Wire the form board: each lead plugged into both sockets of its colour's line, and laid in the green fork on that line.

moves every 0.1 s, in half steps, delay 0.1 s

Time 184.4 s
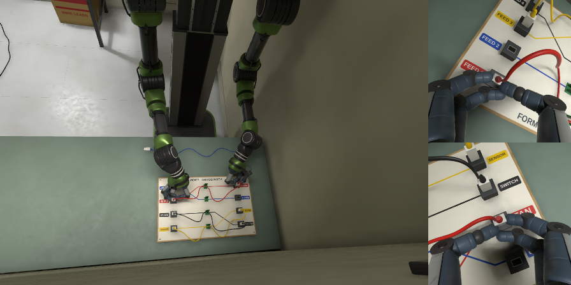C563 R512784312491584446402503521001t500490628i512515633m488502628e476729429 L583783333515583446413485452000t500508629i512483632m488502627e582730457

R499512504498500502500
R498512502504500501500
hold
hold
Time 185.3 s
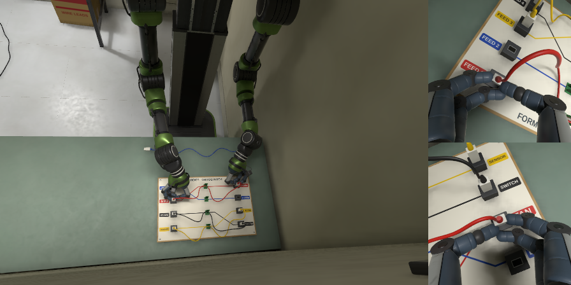C563 R512784312490584447402502521001t500491628i512516633m488502628e477729428 L583783333515583446413485452000t500508629i512483632m488502627e582730457

R499506504531498502500
R499506504537500503500
R499506504539500505500
R497508506527500503500
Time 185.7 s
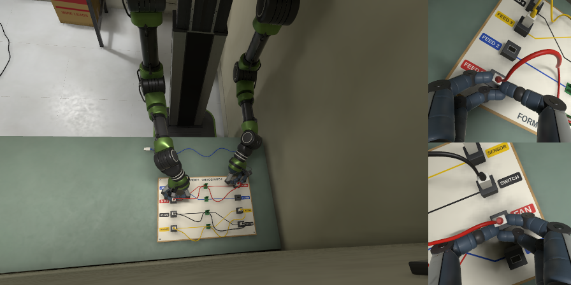C563 R512784312490591459402498520001t500491628i512516633m488503629e478728423 L583783333515583446413485452000t500508629i512483632m488502627e582730457

R497510506508500501500
R497510506494500499500
R497512504488500500500
hold
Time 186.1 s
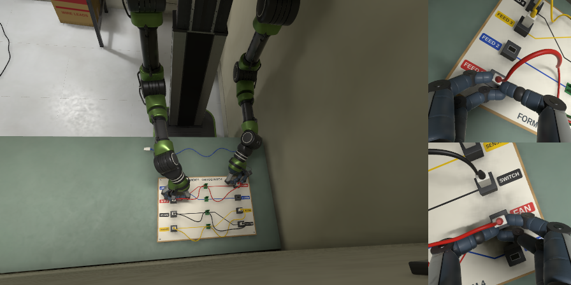C563 R512784312490592463402497520001t500491628i512515633m488503629e478727420 L583783333515583446413485452000t500508629i512483632m488502627e582730457

R499512504498500500500
R497510504
hold
R497508504
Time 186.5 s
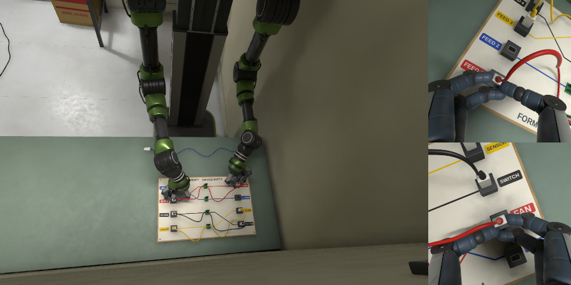C563 R512784312490592461402497520001t500491628i512515633m488503629e478728421 L583783333515583446413485452000t500508629i512483632m488502627e582730457

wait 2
R496504502t500501500i500495498
R496502502500500500500t500500499i500499500
R494500503t500499500i500501500m500502500
Rt500497500i500503500m500503500
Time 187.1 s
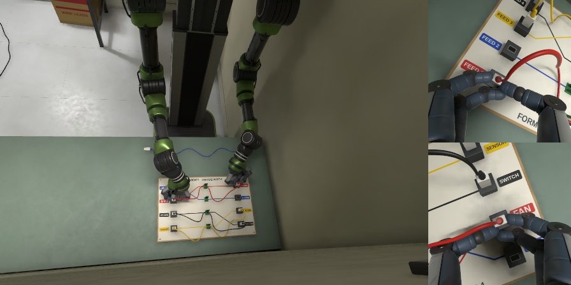C563 R512784312490592462402497520003t500490628i512517634m488503629e478728421 L583783333515583446413485452000t500508629i512483632m488502627e582730457

R494498501t500496500i500504499m500505500
Rt500491501i500507499m500513501
R496496501t500488501i500504498m500514501
R498494502498500498500t500488502i500501498
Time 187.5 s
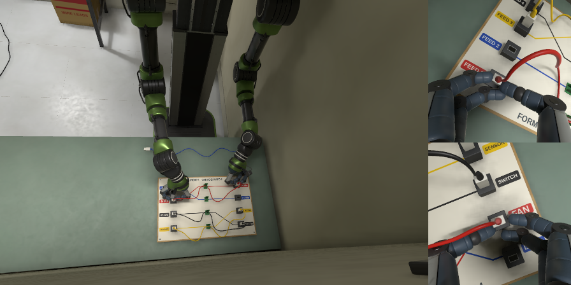C563 R511784312490592462402497520019t500481628i512522632m488514630e478728421 L583783333515583446413485452000t500508629i512483632m488502627e582730457

R498492500493504493500t500497501i500498499
R498490500484508486500i500498499
R498488498479512478500t500503500m500501500
R498490498477512477500
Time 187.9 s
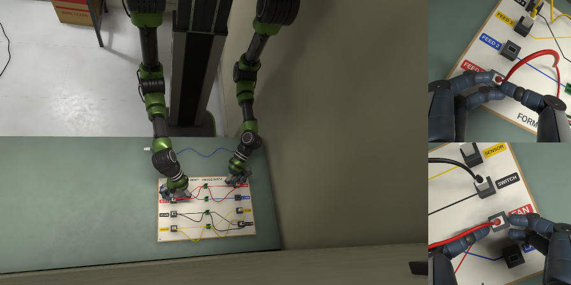C563 R511783312494590456403504523025t500478629i512520631m488519630e477728424 L583783333515583446413485452000t500508629i512483632m488502627e582730457

R498492498482510482500
Rm500501500
hold
hold
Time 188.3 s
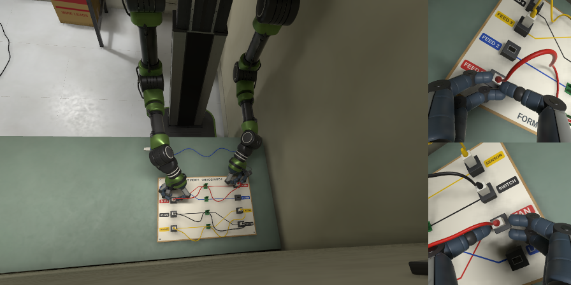C563 R511782311498586450404513526024t500479629i512520631m488520630e476729428 L583783333515583446413485452000t500508629i512483632m488502627e582730457

hold
R500498502t500504500i500496500m500496500
R502498502t500505500i500495500m500495500 Lt500489495i500524481
Rt500505500i500495500
R502498502t500505500i500495500m500495500
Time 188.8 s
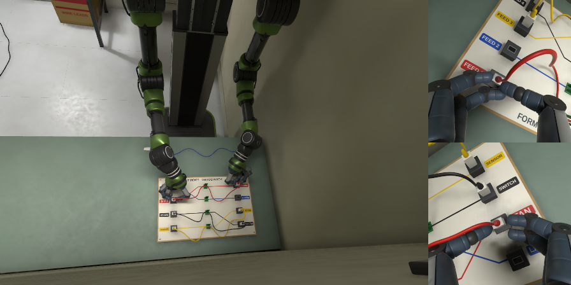C563 R511782311498586449404513526017t500483629i512517631m488517630e476729428 L583783333515583446413485452000t500508629i512483632m488502627e582730457

Rt500505500i500495500m500495500
Rt500505500i500495500m500495500
Rt500499500i500500499m500495500
Rm500495500
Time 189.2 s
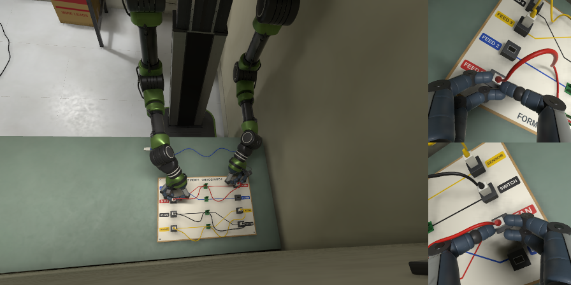C563 R511782311498586449404513526009t500486630i512514632m488512630e476729428 L583783333515583446413485452000t500508629i512483632m488502627e582730457

Ri500500499m500495500
Rm500495500
Rm500495500
Rm500495500
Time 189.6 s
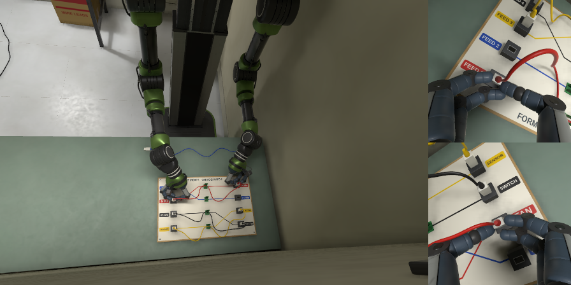C563 R511782311498586450404513526008t500485630i512514631m488506630e476729428 L583783333515583446413485452000t500508629i512483632m488502627e582730457

Rm500498500
Rt500503499i500498499m500500499
Rt500505498i500496499m500499499
Rt500504498m500499499
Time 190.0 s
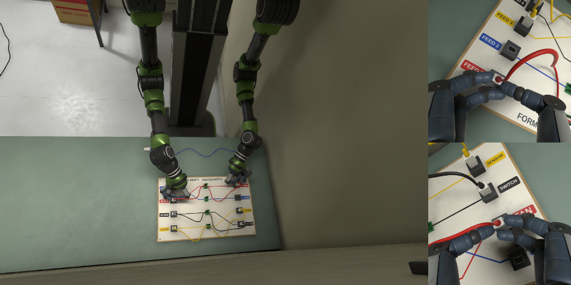C563 R511782311498586450404513526006t500486629i512514631m488503630e476729428 L583783333515583446413485452000t500508629i512483632m488502627e582730457

hold
Rt500503498
Rt500507496i500493497m500496498
R500498502498502498500t500513492i500489494m500492495
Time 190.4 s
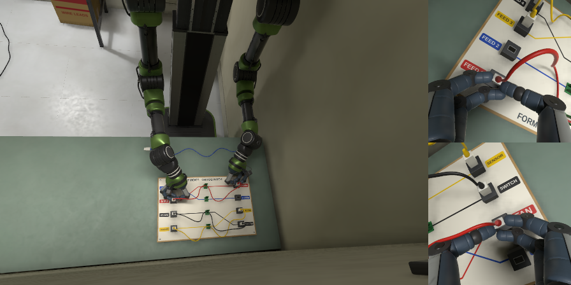C563 R511782311498586450404513526004t500487629i512514631m488502630e476729428 L583783333515583446413485452000t500508629i512483632m488502627e582730457

R500500502498504496500t500516489i500485492m500490493
R502500504493504495500t500515489m500492494
R502504504493502495500i500483491
R501508504492500497500
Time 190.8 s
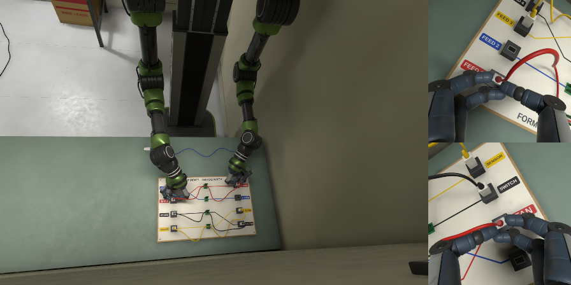C563 R512782311499585448405515528000t500491627i512515631m488497626e476729429 L583783333515583446413485452000t500508629i512483632m488502627e582730457

R501512504m500494496
R502514504500500500500t500513491
R502516502508500501500
R502518502514500500500
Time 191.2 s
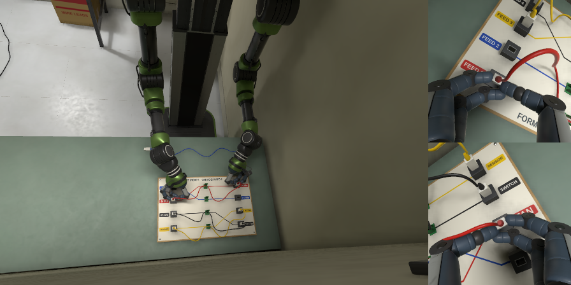C563 R512782311499584445405517527000t500491626i512516631m488496626e476729430 L583783333515583446413485452000t500508629i512483632m488502627e582730457

R502518502516498500500
R502518504516498500500
R501516506514498500500
R501516508512500500500
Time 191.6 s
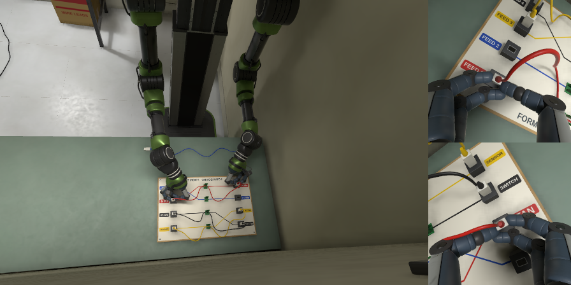C563 R512783311499587451405515528000t500492625i512516631m488496626e476729426 L583783333515583446413485452000t500508629i512483632m488502627e582730457

R499516508510500501500
R499516506
hold
hold
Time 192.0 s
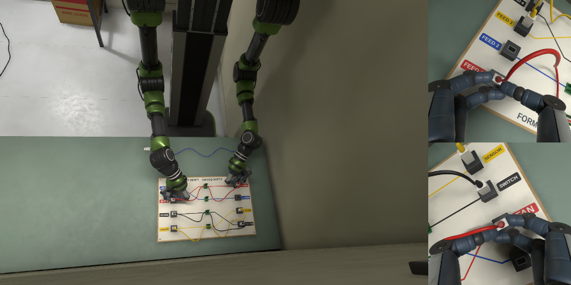C563 R512783311499589455405513529000t500492625i512516631m488496626e477729425 L583783333515583446413485452000t500508629i512483632m488502627e582730457

R501510504
R501506504
R501500506
R499496506
R499494506
hold
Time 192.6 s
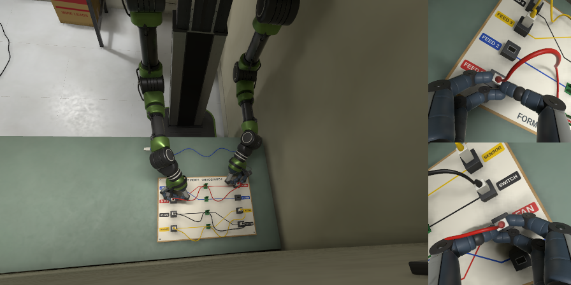C563 R512783311499590456405513529000t500492625i512516632m488496626e477729425 L583783333515583446413485452000t500508629i512483632m488502627e582730457

hold
hold
R500500502501502508500
R500502500502506514500
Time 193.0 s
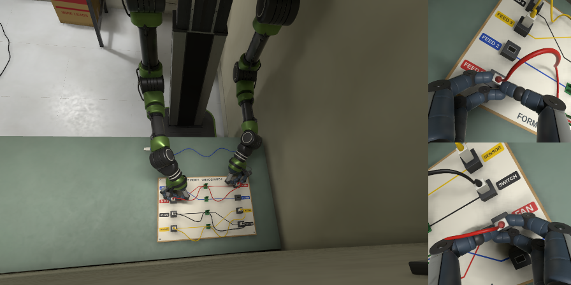C563 R512783311499590456405513529000t500491626i512516632m488496626e477729425 L583783333515583446413485452000t500508629i512483632m488502627e582730457

R502504500503506520500
R502508502504504520500
R500510502506502517500
R500512502510500513500
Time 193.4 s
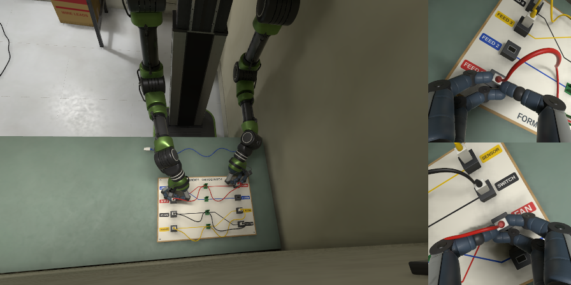C563 R512783311489590457405503531000t500491626i512516632m488496626e478728423 L583783333515583446413485452000t500508629i512483632m488502627e582730457

R498514502511500509500
R498514502513500504500
R498514502512500500500
R499516504510500501500
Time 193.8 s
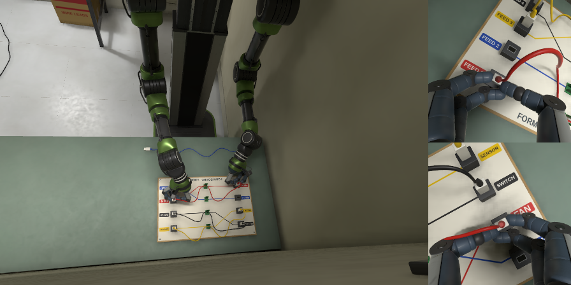C563 R512784311484591462405497531000t500492625i512516632m488496626e479727420 L583783333515583446413485452000t500508629i512483632m488502627e582730457

R499516506510500501500
R497516506508500501500
hold
R497516504
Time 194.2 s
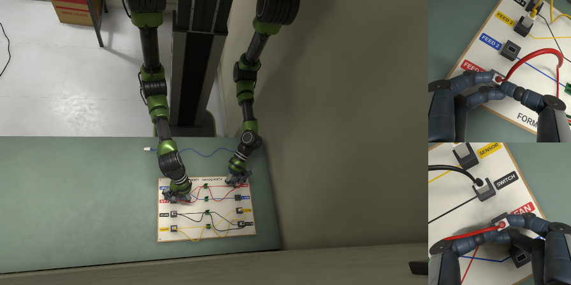C563 R512784311484592465405495531000t500492625i512516632m488496626e480727418 L583783333515583446413485452000t500508629i512483632m488502627e582730457

hold
hold
R497512506504500498500
R497508506
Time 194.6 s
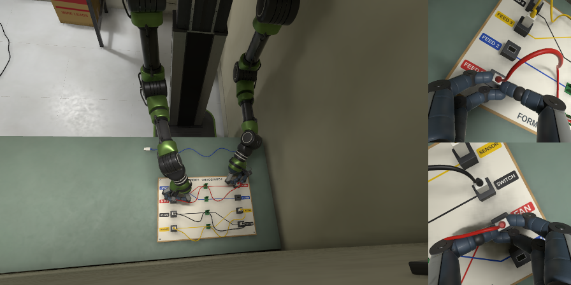C563 R512784311484593466405495531000t500492625i512516631m488496626e480727418 L583783333515583446413485452000t500508629i512483632m488502627e582730457

hold
hold
hold
R497510504492500497500
R497512504483500496500
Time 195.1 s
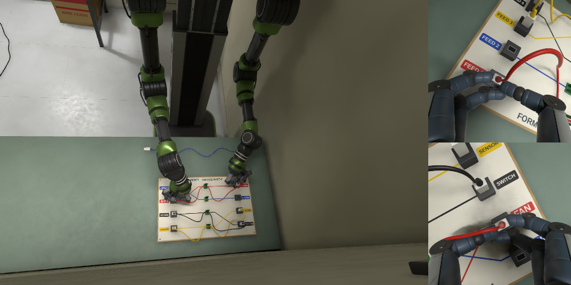C563 R512784311485593467405496531000t500492625i512516632m488496626e480727418 L583783333515583446413485452000t500508629i512483632m488502627e582730457

R497514504477500495500
R499516504479500497500
R499518504482500500500
R501518504489500505500
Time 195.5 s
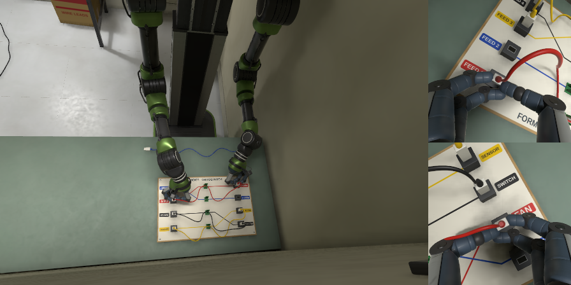C563 R512784311487589456405501531000t500492625i512516631m488496626e478728424 L583783333515583446413485452000t500508629i512483632m488502627e582730457

R498518502498500502500
R498518500508500497500
R496518502507500491500
R494514503501500490500
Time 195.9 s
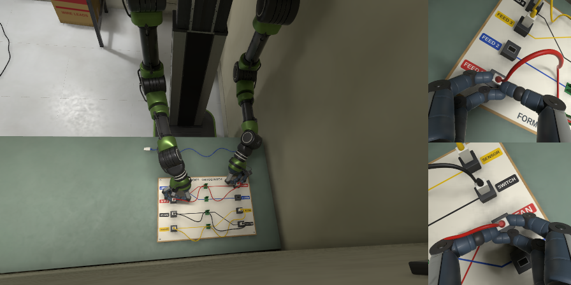C563 R512784311485588454405500531000t500492625i512516631m488495625e478728424 L583783333515583446413485452000t500508629i512483632m488502627e582730457

R497514504495500495500
R497514504492500501500
R499514504499500506500
R498514502505500507500
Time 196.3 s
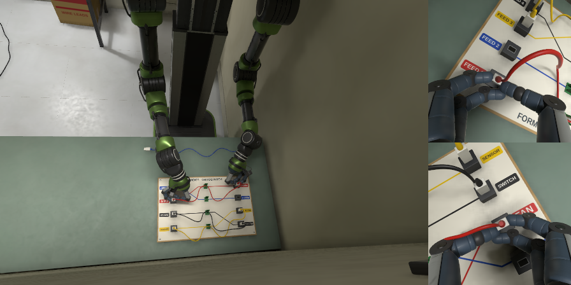C563 R512784311488587453405504531000t500492625i512516631m488495624e478728425 L583783333515583446413485452000t500508629i512483632m488502627e582730457

R498510502508500503500
R498506502
hold
hold
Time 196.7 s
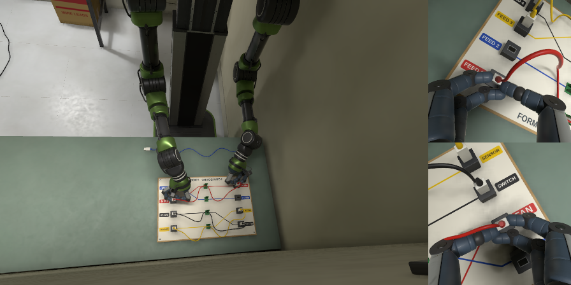C563 R512784311487589456405501531000t500492625i512516631m488495624e478728423 L583783333515583446413485452000t500508629i512483632m488502627e582730457

hold
R496504502t500511494i500482491m500496499
R494500503t500506497i500487494m500502502
R492500501t500496502i500496497m500515505
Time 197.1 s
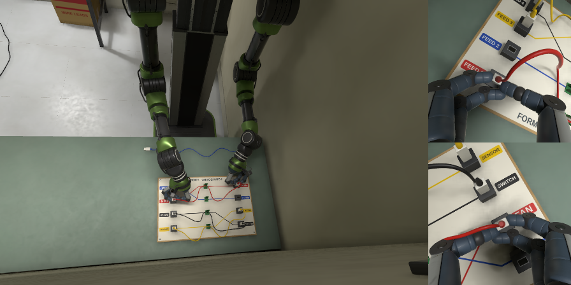C563 R512784311487589456405501531000t500492625i512516632m488495625e478728424 L583783333515583446413485452000t500508629i512483632m488502627e582730457

Rt500488504i500503499m500521505
R492500501t500487504i500504499m500520505
R494500501t500488503i500505499m500518504
R496496501t500495501i500503500m500517504
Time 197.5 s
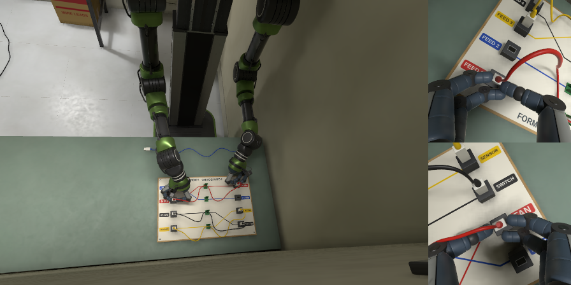C563 R511784311487589456405501531020t500479629i512519630m488513628e478728424 L583783333515583446413485452000t500508629i512483632m488502627e582730457

R496492501498500498500t500499500i500501500m500515504
R498486502491496489500t500502500m500512503
R498480502481490480500m500507502
R499476504474486473500t500501500m500497500
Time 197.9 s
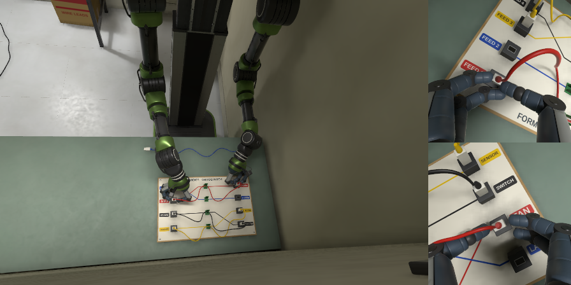C563 R511783311491588453405506529029t500479629i512520630m488528632e477729426 L583783333515583446413485452000t500508629i512483632m488502627e582730457

R498474502472486471500m500493499
R498482502479490478500m500492499
hold
R498494500
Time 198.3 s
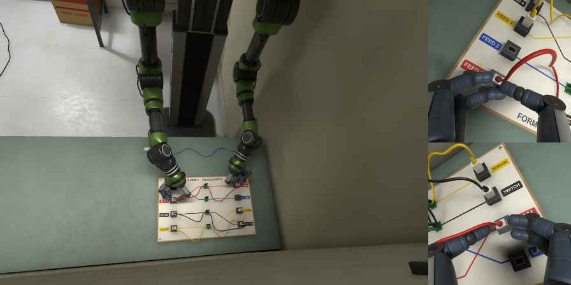C563 R512780311505582442405521522025t500479629i512520630m488521631e475729431 L583783333515583446413485452000t500508629i512483632m488502627e582730457

R498496500498500498500
R498498502
hold
Rt500505500i500495500m500495500
hold
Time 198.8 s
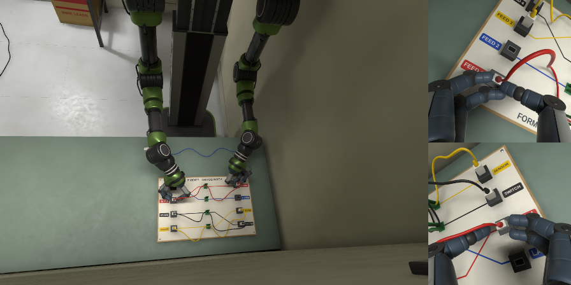C563 R511779311506581442405522521024t500479629i512520630m488520631e475729431 L583783333515583446413485452000t500508629i512483632m488502627e582730457

Rt500505500i500495500m500495500
Rt500501500i500499500m500499500
Rt500505498i500497499m500496499
Rt500502500i500498500m500498500
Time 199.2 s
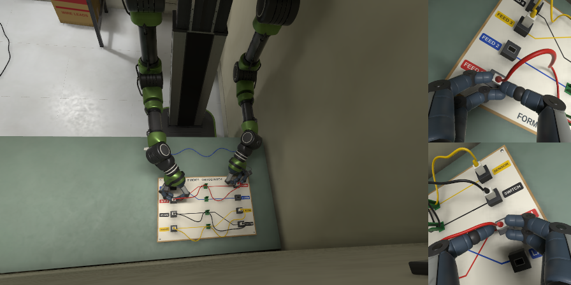C563 R511779311506581442405522521013t500485629i512515630m488515631e475729431 L583783333515583446413485452000t500508629i512483632m488502627e582730457

Rt500504498i500497499m500497499
Rt500500501i500499501m500499500
Rt500499501
R498500500
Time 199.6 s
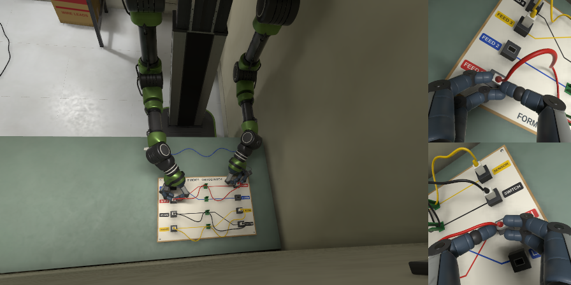C563 R511779311506581442405522521010t500486629i512513631m488513630e475729431 L583783333515583446413485452000t500508629i512483632m488502627e582730457

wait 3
R500500502
R500502502
R501506504
R501508504
R501508506
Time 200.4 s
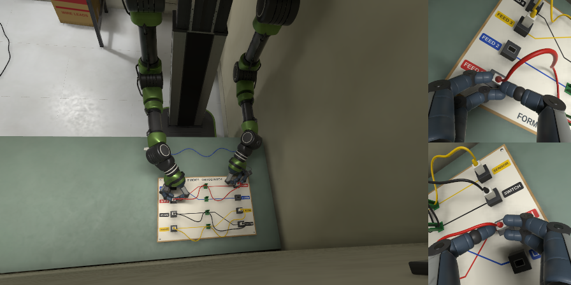C563 R511780311506581442405522521010t500486630i512513631m488513630e475729431 L583783333515583446413485452000t500508629i512483632m488502627e582730457

R501508506
R501508506
R501508504i500499499
R501508504
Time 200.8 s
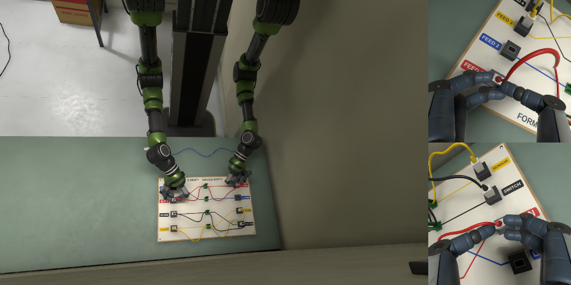C563 R512781311506581442405522521011t500485630i512514631m488513630e475729432 L583783333515583446413485452000t500508629i512483632m488502627e582730457

R500506502
hold
hold
Rt500501499
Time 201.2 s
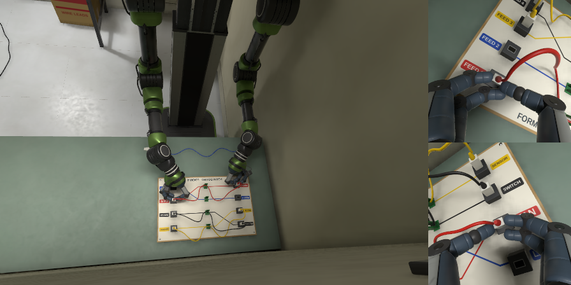C563 R512783311506581442405522521011t500485630i512514631m488513630e475729432 L583783333515583446413485452000t500508629i512483632m488502627e582730457

hold
Ri500498499
Rt500501500
Ri500497500
Rt500502500m500501501
R500498502506500499500
R498498502518500502500i500497499
R498498502531500502500
R496498502539500503500i500496498
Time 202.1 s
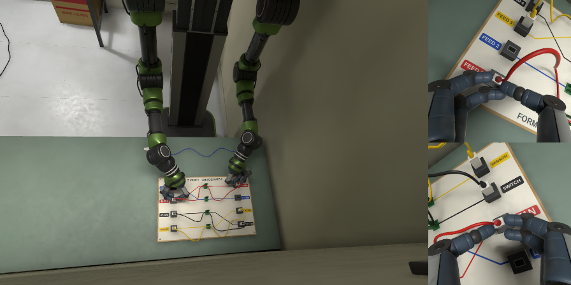C563 R512782311505585448405520523011t500486630i512514631m488513631e475729429 L583783333515583446413485452000t500508629i512483632m488502627e582730457

R497498504535500504500t500501499
Ri500496498
Ri500496498
hold
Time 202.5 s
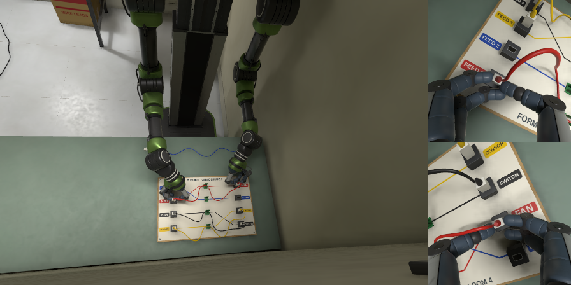C563 R511783312504592461404515525011t500485630i512513631m488513631e476728423 L583783333515583446413485452000t500508629i512483632m488502627e582730457

hold
Rt500502499i500496498
Rt500501500i500498499m500495500
Ri500499500
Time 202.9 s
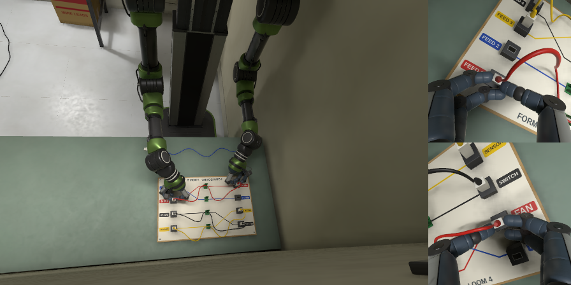C563 R511783312504592461404515525011t500485630i512513631m488513631e476728423 L583783333515583446413485452000t500508629i512483632m488502627e582730457

Rm500494500
Rm500494499
Rt500500499m500494499
Ri500499499m500495499
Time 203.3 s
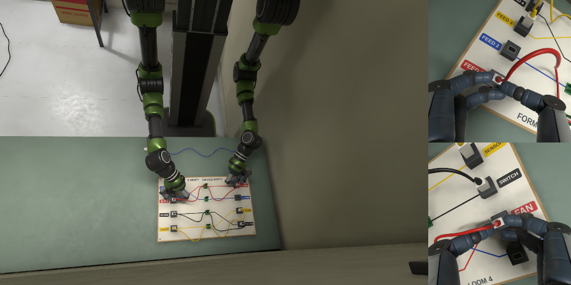C563 R511783312504592461404515525007t500485630i512514631m488505631e476728423 L583783333515583446413485452000t500508629i512483632m488502627e582730457

Rm500495500
Rt500504498i500497498m500499499
Rt500511494i500491496m500495496
Rt500517489i500487493m500491493
